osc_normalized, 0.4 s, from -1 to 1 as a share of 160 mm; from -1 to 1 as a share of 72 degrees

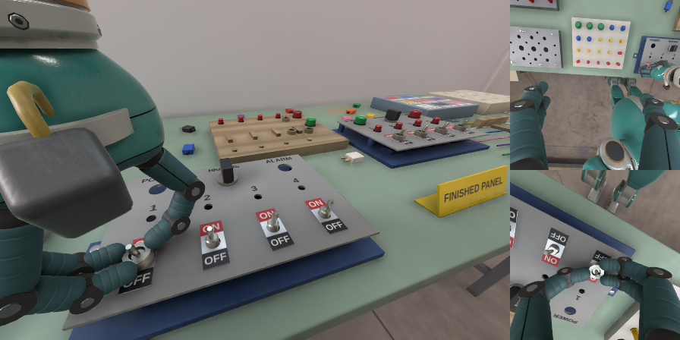R 307 37 38, 1 0 -100, -49 87 0, 11, tips 0 -15 129, 12 13 131, -12 14 131. L 306 315 391, 0 0 -100, 0 -100 0, 126, tips 0 75 145, 12 -74 147, -12 -74 147. Base. Head -18 33. Camera 193 -27 183, 80 -26 -55, -30 -95 0

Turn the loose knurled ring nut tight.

[-0.013, -0.003, -0.001, 0.005, -0.003, -0.714, 1.00, 0.000, 0.000, 0.000, 0.000, 0.000, 0.000, 0.000, 0.000, 0.000, 0.000, 0.000, 0.000, 0.000, 0.000, 0.000, -1.00, 0.000, 0.000, 0.000, 0.000, 0.000, 0.000, 0.000, 0.000, 0.000, 0.000, 0.000, 0.000, 0.000, 0.000]
